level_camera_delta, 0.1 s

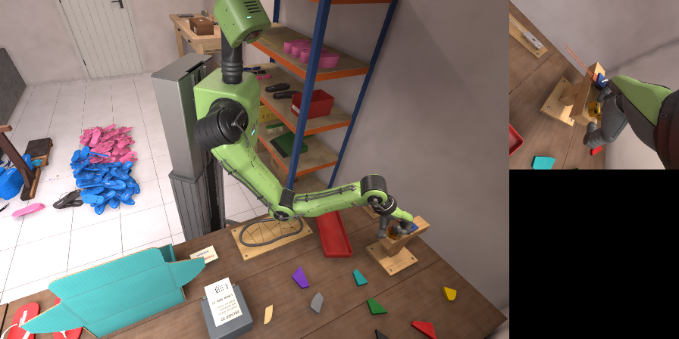R 471 669 454, 11 93 -35, 96 0 28, 29, tips 16 17 106, 16 79 107, 6 44 74, -10 40 66. Base. Camera 831, 3 66 75, 100 -4 0

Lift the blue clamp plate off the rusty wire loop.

R505478500498498501501t501499500i499503501m500500499r500500500 B500500501
